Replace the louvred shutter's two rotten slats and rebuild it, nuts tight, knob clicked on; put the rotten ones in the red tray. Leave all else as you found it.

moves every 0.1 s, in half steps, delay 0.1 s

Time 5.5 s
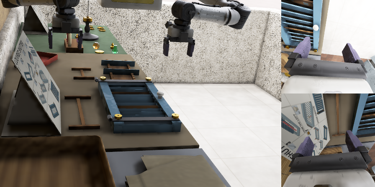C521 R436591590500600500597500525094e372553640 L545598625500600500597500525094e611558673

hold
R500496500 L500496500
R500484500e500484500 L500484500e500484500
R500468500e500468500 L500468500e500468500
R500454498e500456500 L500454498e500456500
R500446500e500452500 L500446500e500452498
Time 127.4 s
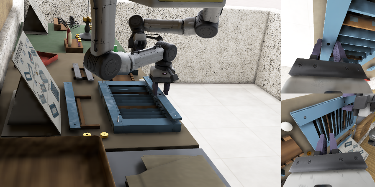C521 R508617659515576436517435426012e578569665 L530636615500600500403500477034e473592556

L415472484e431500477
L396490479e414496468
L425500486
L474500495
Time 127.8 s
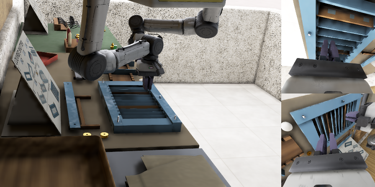C521 R507617659514576436517435426012e578569665 L513632612500600500403500477000e459591551

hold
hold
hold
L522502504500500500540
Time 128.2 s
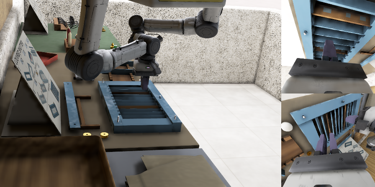C521 R508617659515576436517435426012e578569665 L513632612500600500403500477000e459591551

L547502509500500500540
L575504512500500500540
L583506511500500500540
L567516510500500500540
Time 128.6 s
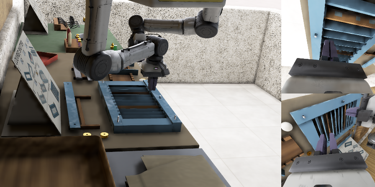C521 R508617659515576436517435426012e578569665 L524633613500600500403500477006e466592554

L540522505500500500537
L514518503
hold
L500500500
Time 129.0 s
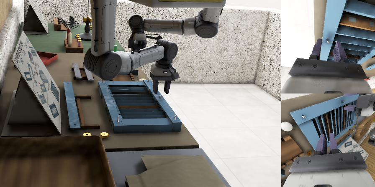C521 R508617659515576436517435426012e578569665 L531637615500600500403500477042e474592556

hold
L498502500
L500518500
L500532500
L500538500
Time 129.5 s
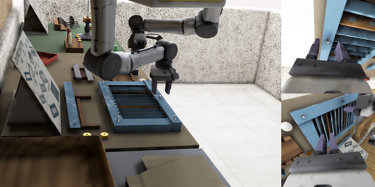C521 R508617659515576436517435426012e578569665 L531638615500600500403500477047e474592556

L500534500
L500522500
hold
hold
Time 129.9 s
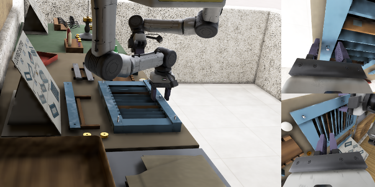C521 R508617659515576436517435426012e578569665 L531644615500600500403500477047e475592556

L500500500500500500460
L500500500500500500460
L500500500500500500460
hold
L500500500500500500460
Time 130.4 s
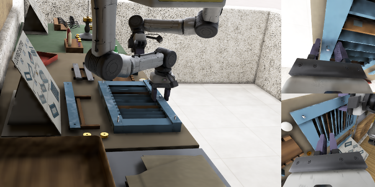C521 R508617659515576436517435426012e578569665 L531645615500600500403500477038e475592556

L500500500500500500464
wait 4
L500486500
L500472500e493498507
L500464500
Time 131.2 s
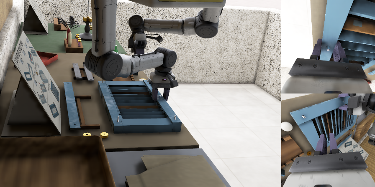C521 R508617659515576436517435426012e578569665 L531644615500600500403500477035e475592556

L496464501
L480460496
L455458490
L416472482
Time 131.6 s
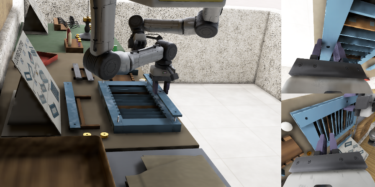C521 R508617659515576436517435426012e578569665 L530636614500600500403500477035e473591556

R496502497 L384488479
R484512487 L366500475
R469526472 L364500475e393482452
R453542455 L365500473500498502500e395474452
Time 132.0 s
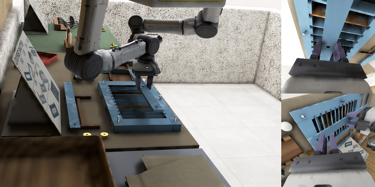C521 R507618659515576436517435426012e577569665 L509632610501600500403501477035e456591548

R449554446 L365500473e400468449
R461556446 L367502473e406462446
R479552451 L367502473e410456447
R495548458 L375504475e418454450
